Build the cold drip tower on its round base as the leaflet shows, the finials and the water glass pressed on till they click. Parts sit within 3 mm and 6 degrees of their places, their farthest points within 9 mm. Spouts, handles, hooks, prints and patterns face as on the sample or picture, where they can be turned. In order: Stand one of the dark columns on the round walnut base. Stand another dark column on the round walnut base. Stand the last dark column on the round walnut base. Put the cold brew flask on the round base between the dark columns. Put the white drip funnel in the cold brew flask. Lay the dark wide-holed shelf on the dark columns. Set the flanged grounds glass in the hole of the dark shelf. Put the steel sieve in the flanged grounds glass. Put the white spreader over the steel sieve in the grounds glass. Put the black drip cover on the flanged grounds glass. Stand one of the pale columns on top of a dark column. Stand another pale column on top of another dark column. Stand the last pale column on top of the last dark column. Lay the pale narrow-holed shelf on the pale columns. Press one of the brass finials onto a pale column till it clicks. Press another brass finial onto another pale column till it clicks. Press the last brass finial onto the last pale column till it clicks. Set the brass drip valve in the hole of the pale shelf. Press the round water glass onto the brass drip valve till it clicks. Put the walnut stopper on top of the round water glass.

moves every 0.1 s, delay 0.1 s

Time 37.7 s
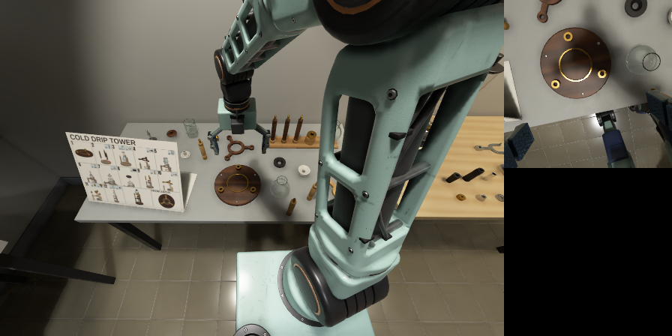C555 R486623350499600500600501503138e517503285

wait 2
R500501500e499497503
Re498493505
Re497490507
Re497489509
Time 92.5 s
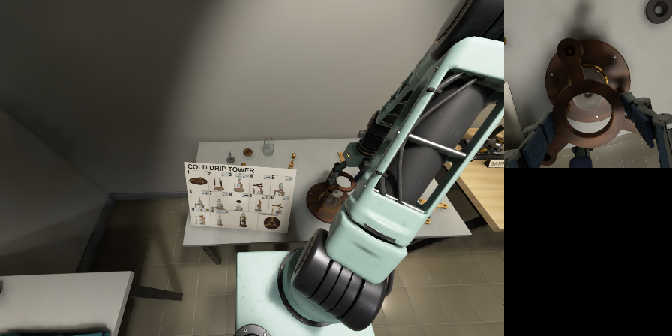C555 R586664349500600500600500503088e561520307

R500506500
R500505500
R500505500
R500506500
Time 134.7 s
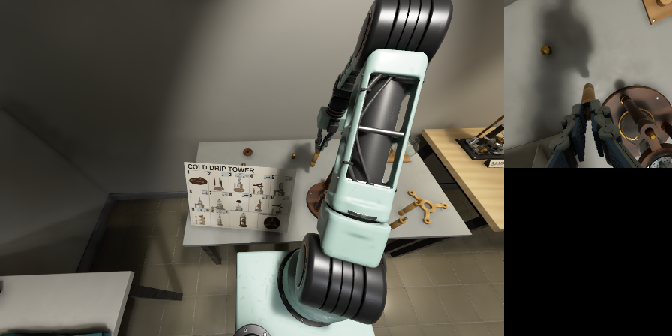C555 R571659388499600500599501485008e548531325

R541473481
R538474475
R533474469
R527473464
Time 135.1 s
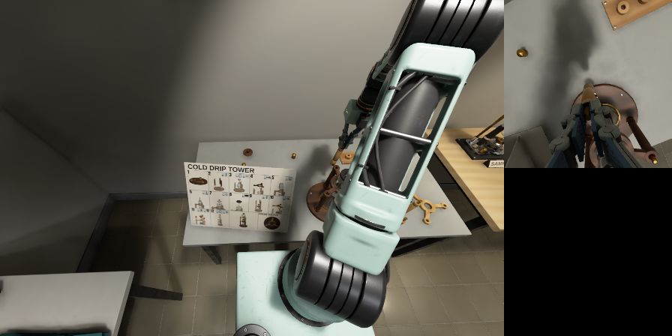C555 R590646380499600501599501485008e555525316

R523472460
R518475457
R514478454
R510485451
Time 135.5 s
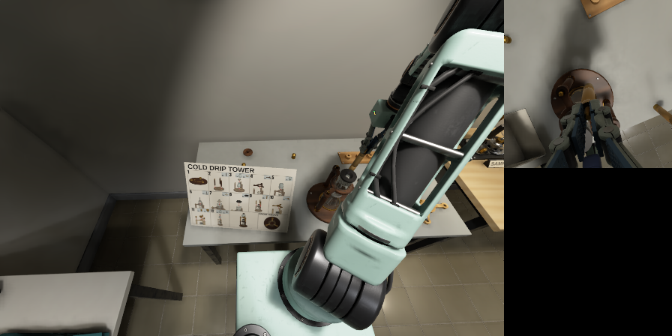C555 R601635362499600501599501485008e556515303

R507492452
R504498460
R501501474
R500502487
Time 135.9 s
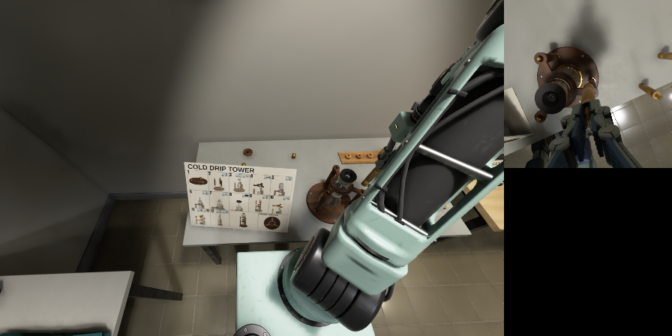C555 R604630343499600501599501485008e554508291

hold
hold
hold
R501504500
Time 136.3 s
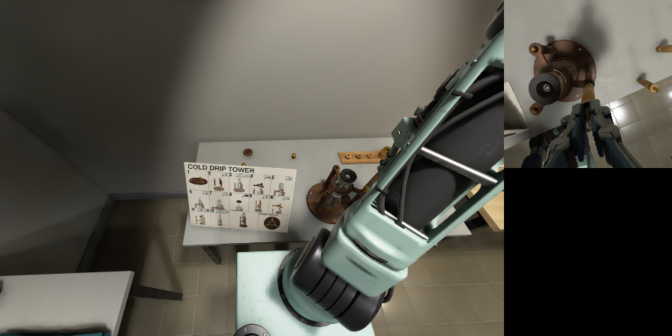C555 R604631339499600500599501485008e554507290

R501509501
R501512501
R500512500
R499512499
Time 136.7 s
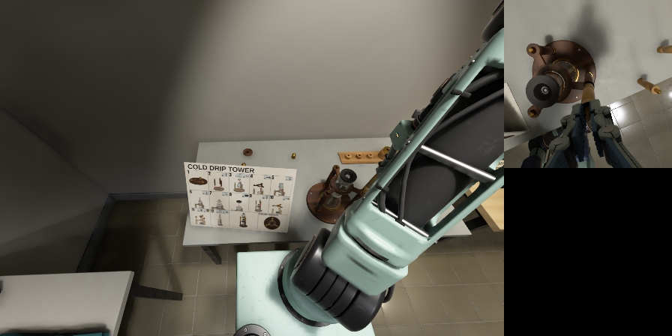C555 R604634339499600500599501485008e555509291

R499513499
R499511499
hold
hold
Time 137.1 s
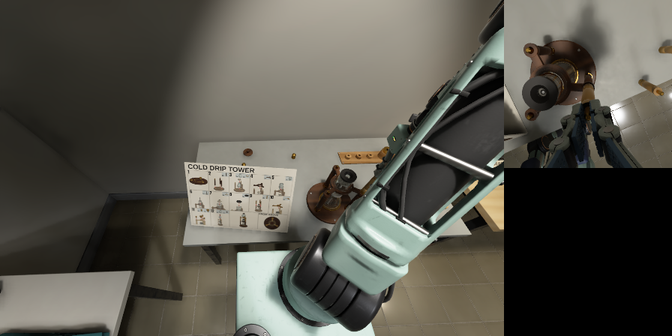C555 R605637339500600501599500485008e556509293

R499503499
R499500499500499500513
hold
R499500499
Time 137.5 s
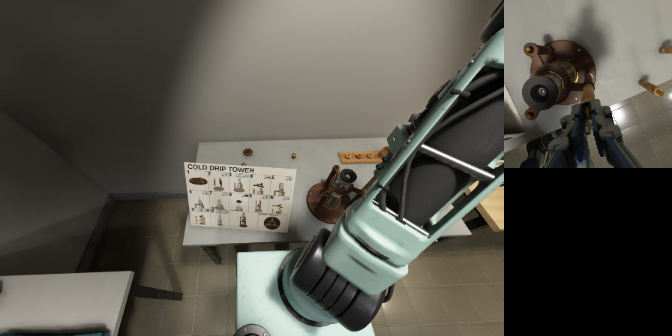C555 R604637339500600501599500485013e556509292

hold
R500497500
R500486500
R502475499
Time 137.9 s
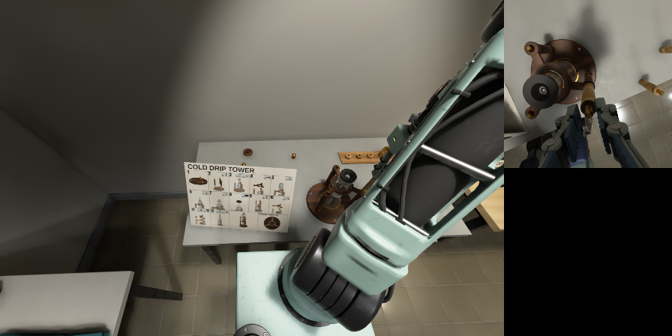C555 R604636339500600501599500485021e555509291

R513472492
R525478484499501500506
R533496480
R534517479
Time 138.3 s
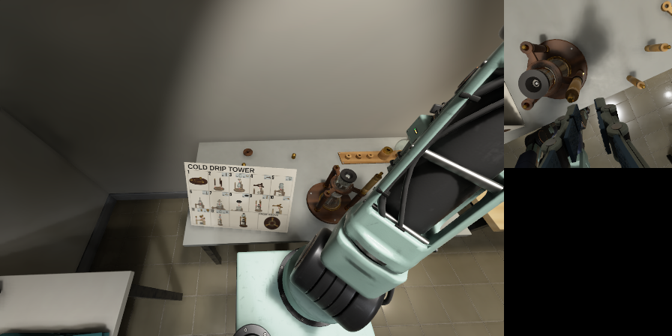C555 R611625334500600500599500485024e554506287

R531532482
R527539484
R525541485
R524542485
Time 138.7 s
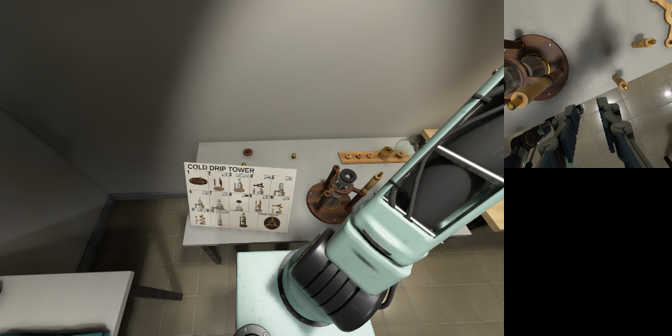C555 R624640326499600500599501485028e565512290

R524542486
R524541486
R523540486
R521538487
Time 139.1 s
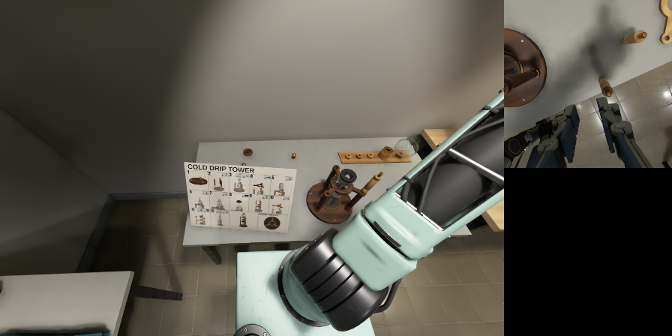C555 R635658320499600500599501485028e579522294

R517530490
R512520493
R505509496
hold
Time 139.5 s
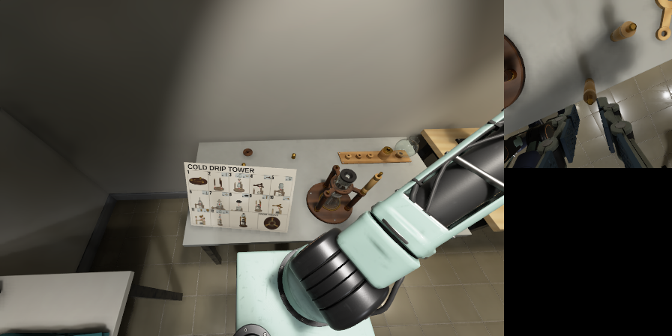C555 R642670315500600500599500485028e588532295

R500500500
hold
R500502500
R501512501
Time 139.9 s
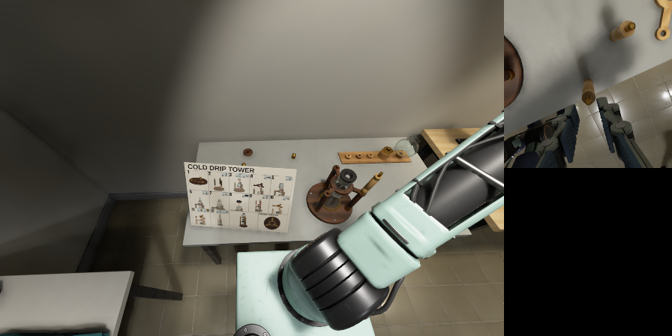C555 R642670315500600500599500485028e589532295

R502522502
R502524502
R501519501
R500510500
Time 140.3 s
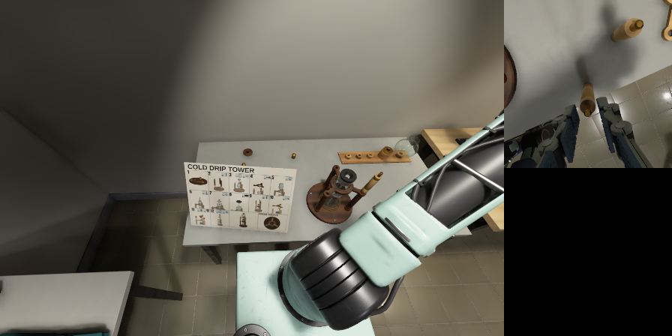C555 R642679316500600500599500485028e592537296

hold
hold
R500499500500500500472
hold
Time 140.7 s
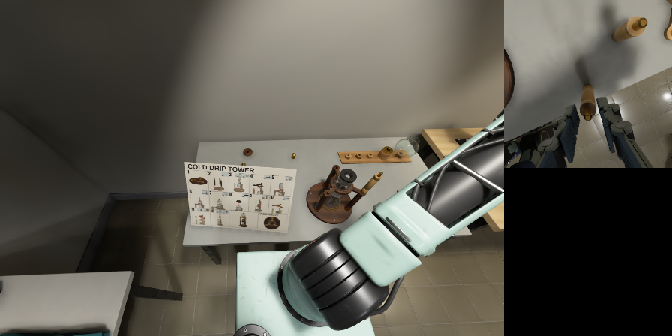C555 R642680316500600500599500485027e593539297

R500500500
hold
hold
hold
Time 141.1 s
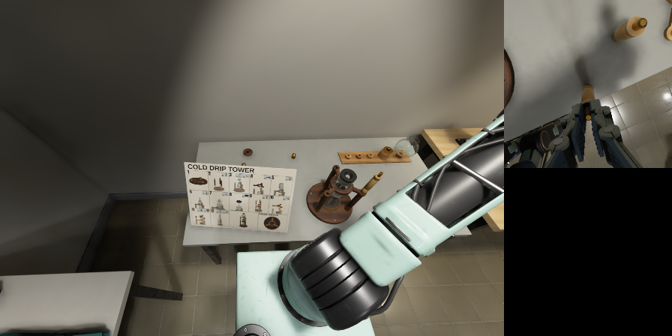C555 R642680316500600500599500485009e593539297

hold
R500497500
R499493501
R496484508
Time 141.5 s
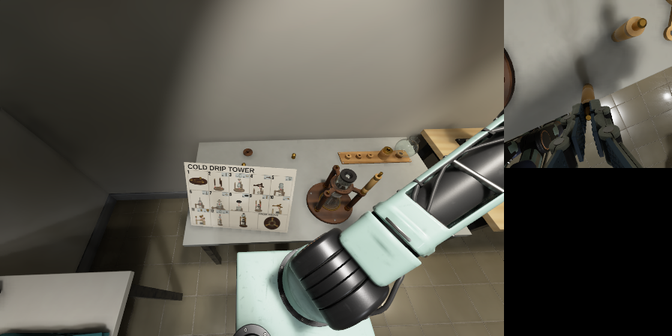C555 R642679316500600500599500485008e593539297

R491476517
R484471528
R479470535
R476470537
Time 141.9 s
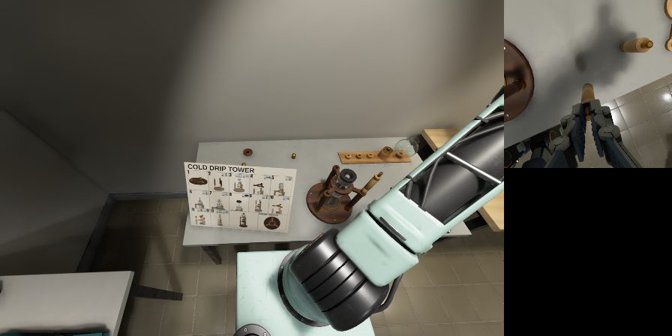C555 R637669325500600500599500485008e587533299

R474470535
R472470534
R472471533
R470470533
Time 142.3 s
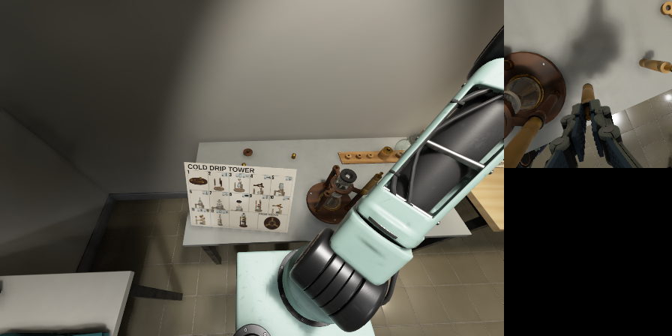C555 R626656341500600500599500485008e575525303

R468470530
R467470528
R466471526
R464471525
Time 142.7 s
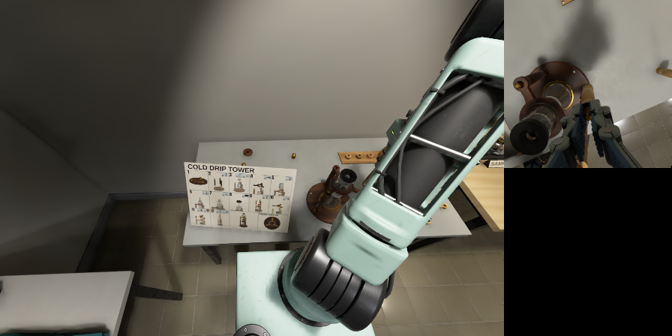C555 R611642354500600500599500485008e563519305

R463472524
R461477523
R460484521
R467494516
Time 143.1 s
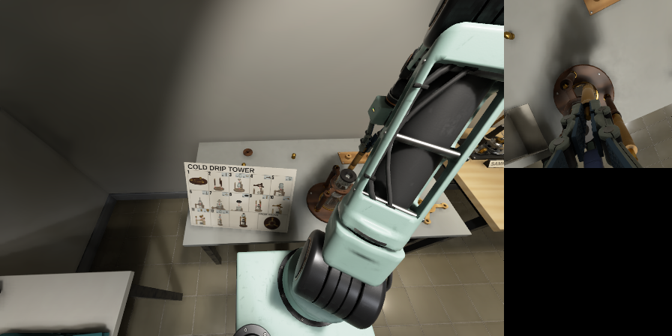C555 R594631365500600500599500485008e552514304

R477500511
R488502505
hold
hold
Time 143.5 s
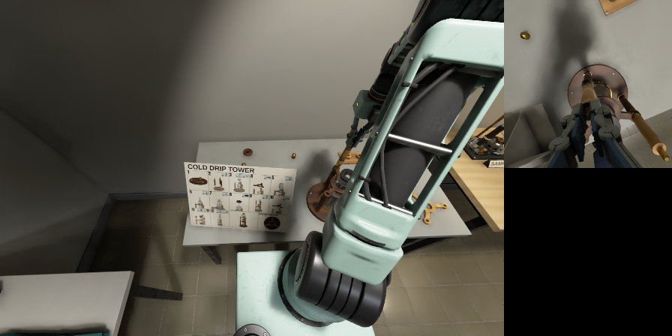C555 R586631368500600500599500485008e548513304

hold
R500505501
R500510501
R500512501
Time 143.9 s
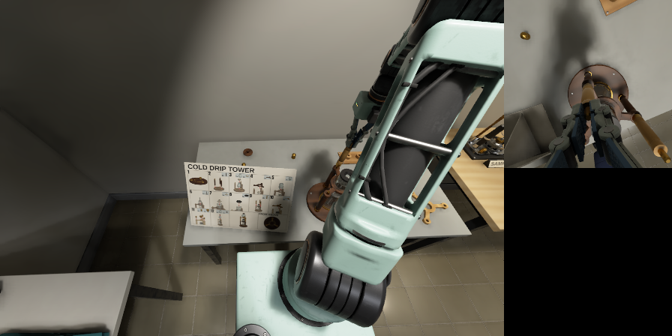C555 R586632369500600500599500485008e548513305

R501512500
R500512499
R499514499
hold
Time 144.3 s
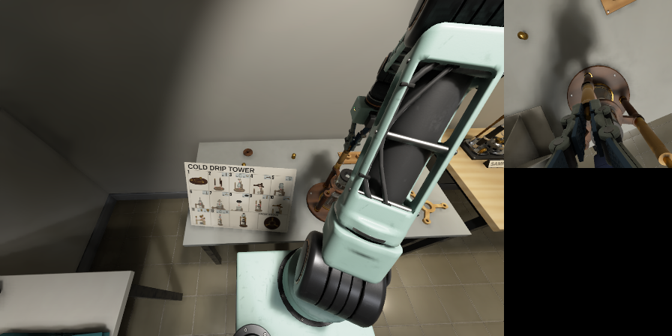C555 R586636369500600500599500485008e549515307

hold
R500507499
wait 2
R500504499
R500501499499500500513
hold
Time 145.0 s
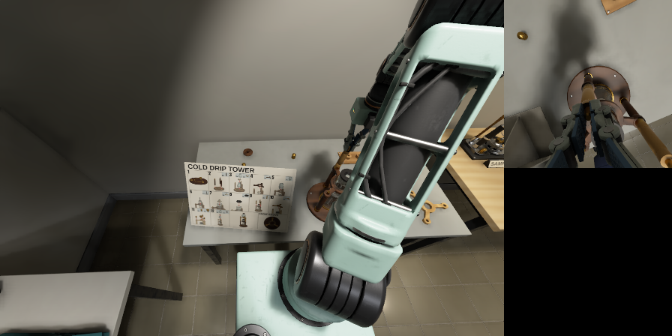C555 R586637369500600501599500485008e549515307

hold
R500499500
R500497500
R500487500
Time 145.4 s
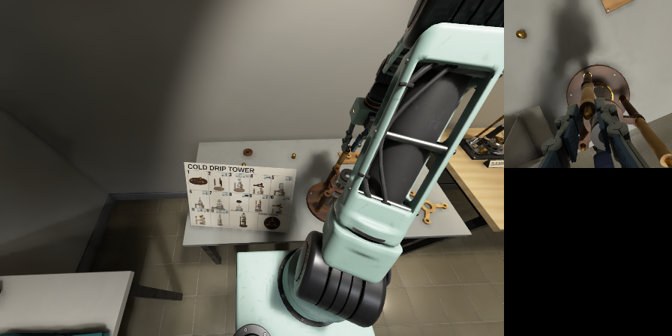C555 R586637368500600500599500485022e549515307

R503475499
R516472493
R531478486500500500506
R541497482
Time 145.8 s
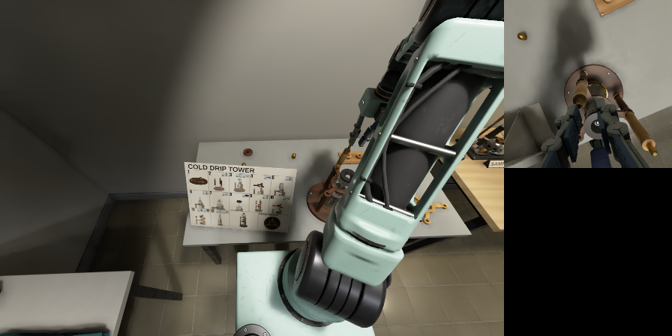C555 R591627366500600500599500485022e549512303

R544515482
R544526481
R543528482
R544528481
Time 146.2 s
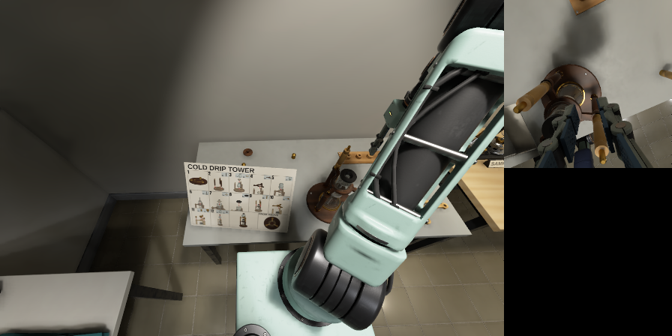C555 R610634358500600500599500485028e557515303

R543528482
R544529481
R542528482
R543528481
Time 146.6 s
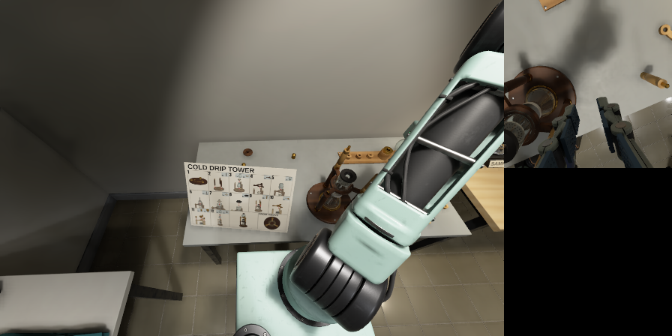C555 R629646350500600500599500485028e570524305

R543528482
R543528482
R542528482
R542528482
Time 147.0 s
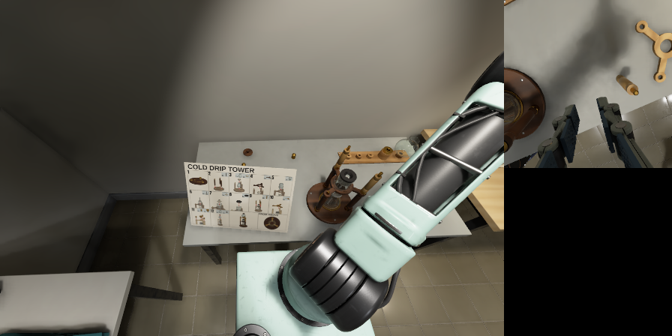C555 R648659342499600500599501485028e584536305

R541527483
R532521486
R521513491
R511506495
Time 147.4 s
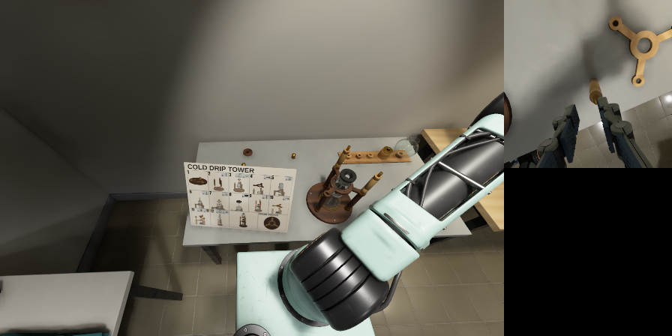C555 R663669335499600500599501485028e596550303

hold
hold
hold
R500500500
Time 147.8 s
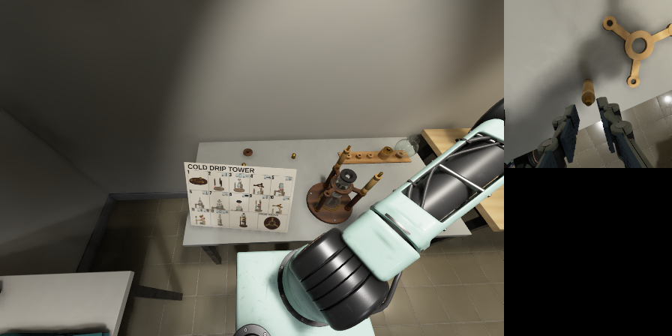C555 R665670334500600500599500485028e598552302

R500502500
R501512501
R501522501
R501524500
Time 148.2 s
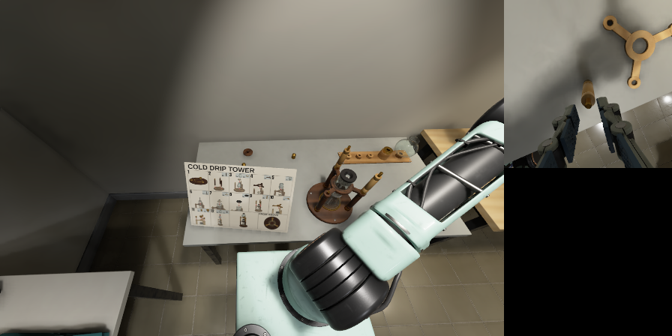C555 R665674334500600500599500485028e599553303

R500519500
R500511500
hold
hold
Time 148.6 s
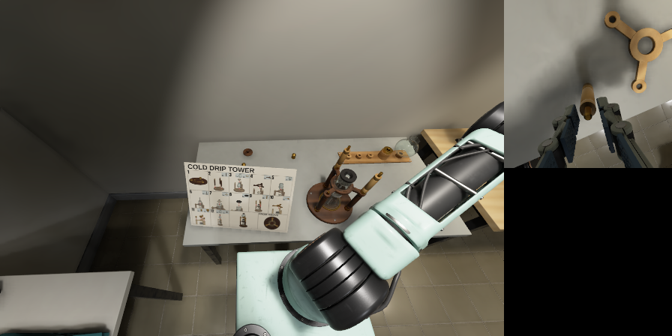C555 R665681334500600500599500485028e601559304

R500499500500500500472
hold
R500500500
hold
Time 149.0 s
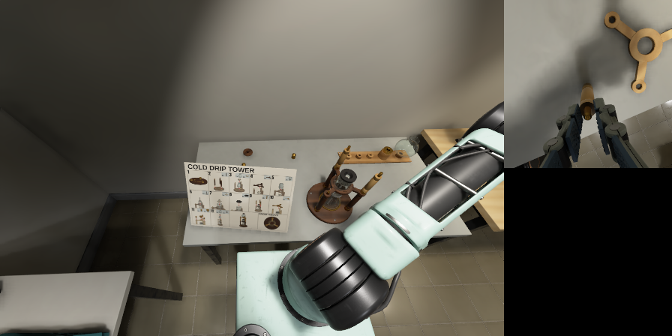C555 R666680334500600500599500485013e601559303

hold
hold
R500500500
R500497500
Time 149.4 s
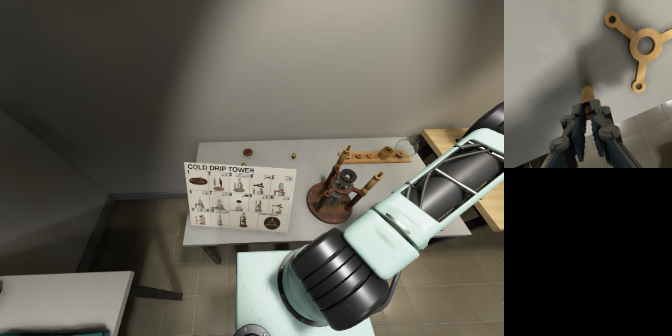C555 R665680334500600500599500485009e601559304

R499493499
R492485496
R483478491
R471474486e481460496
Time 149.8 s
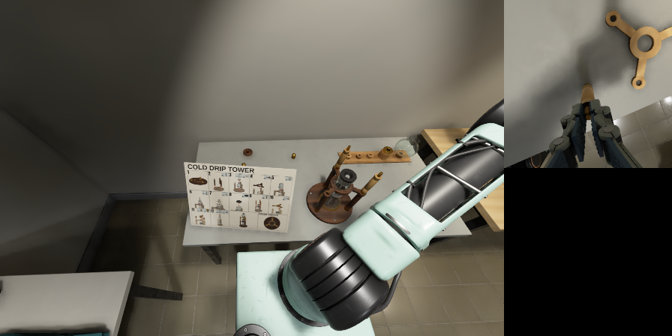C555 R663676333501600500599500485008e599555303

R461475482500500501500e476456494
R457476483
R456477484
R456477487
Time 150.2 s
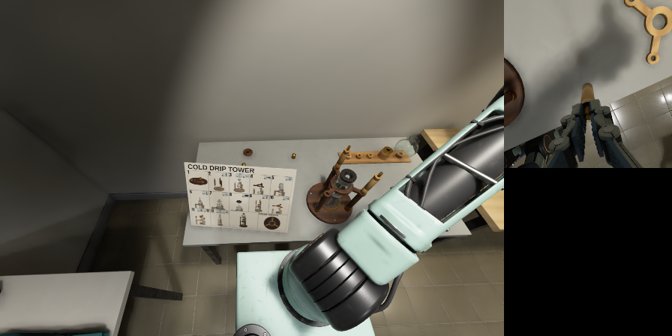C555 R646665326501600501599499485008e589536300

R455477490
R454477492
R454477495
R455477499
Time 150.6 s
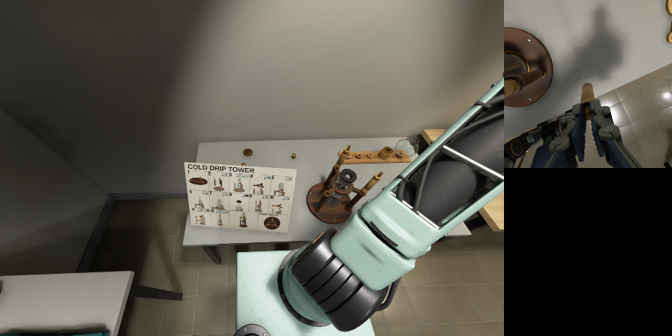C555 R626655321501600501599499485008e575520295

R455478501
R454478504
R454477507
R454476511
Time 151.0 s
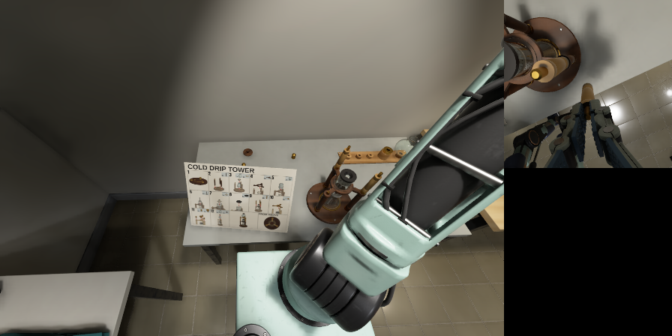C555 R606645322501600500599499485008e559510290

R456477513
R458478515
R458478518
R458483521
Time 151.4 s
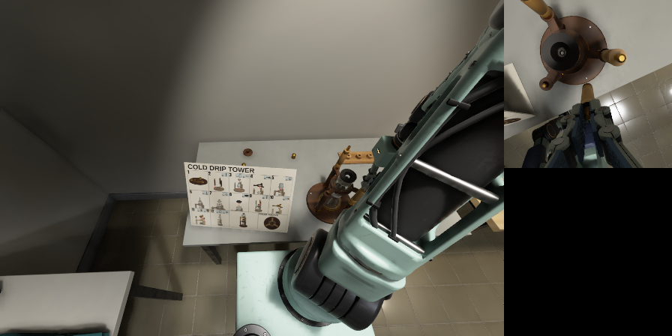C555 R587634328500600500599500485008e545503283

R460489522
R469496518
R479500513
R490502507
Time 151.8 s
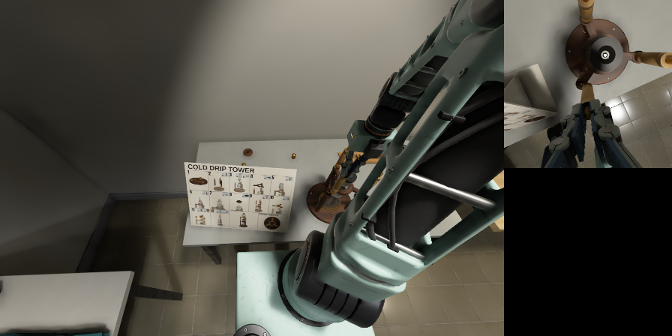C555 R571630337500600500599500485008e539501280

R497501503
hold
hold
R501504500
R501509500
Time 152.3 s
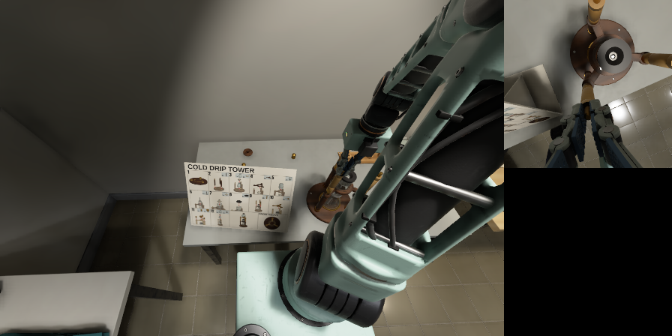C555 R569631338499600500599501485008e538501281

R500512500
R500512499
R499511499
R499512498
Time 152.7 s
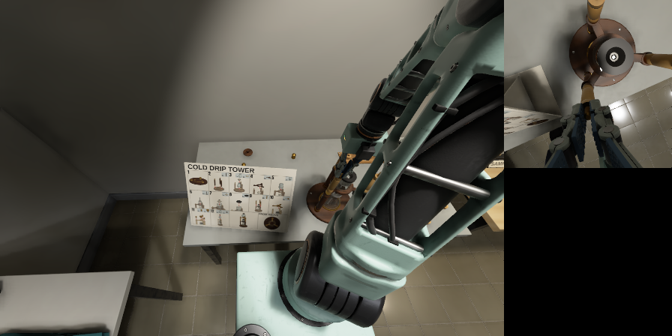C555 R570635338500600500599500485008e540502284

R499511498
hold
hold
R500503499
R500500499499500500513
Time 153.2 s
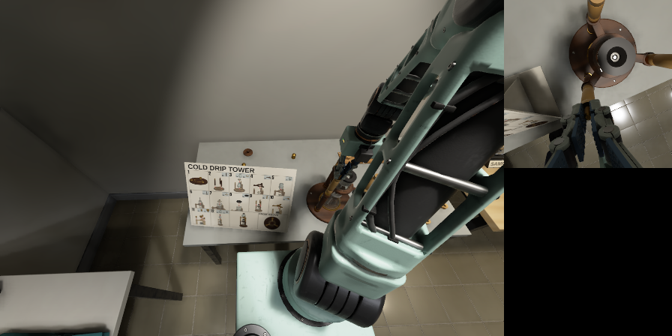C555 R570637338500600501599500485008e540503285

hold
R500499499
hold
R500497500
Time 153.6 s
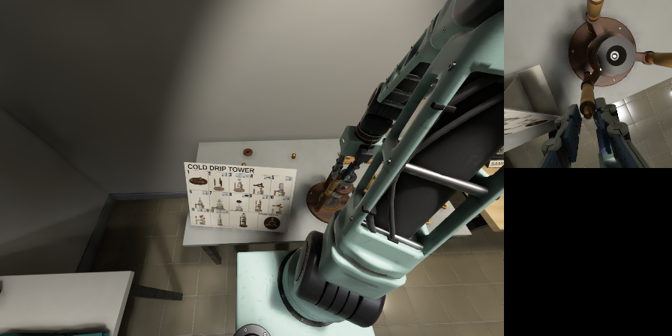C555 R569637337500600500599500485022e540502284

R500487500
R502475502
R511472513500501500500
R522476526500503500540
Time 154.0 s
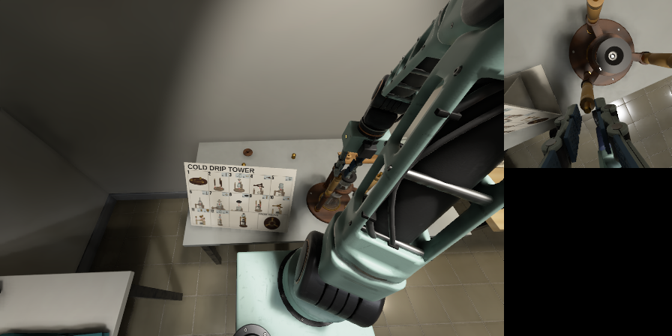C555 R570631338500600500599500485022e538501281

R535490530499504500540
R544503527500505500540
R549514520500505500540
R549522513500504500540
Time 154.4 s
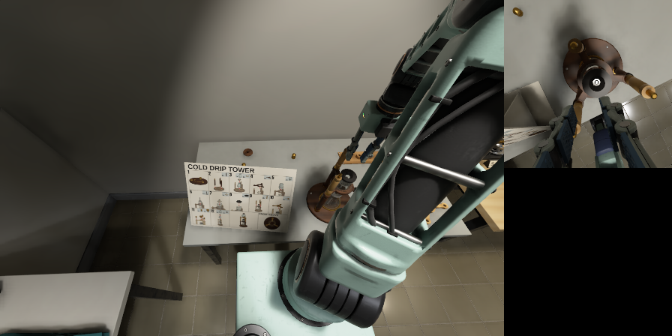C555 R584625349500600500598500479040e544505289

R544530507501504500529
R543536503501504499500
R542538500501504499500
R542538498501504499500
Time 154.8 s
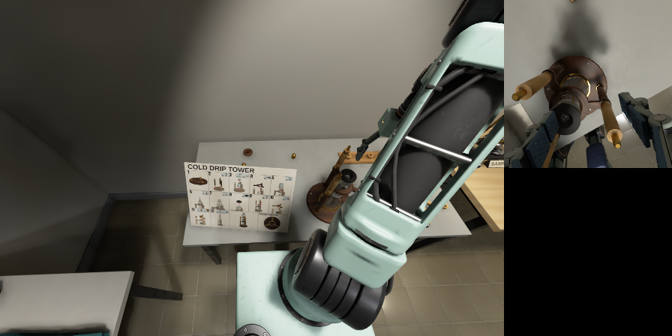C555 R604638353499600499596501473083e557514302

R541538496501504499500
R540538495500504499500
R541538494500504499500
R540537493501503499500
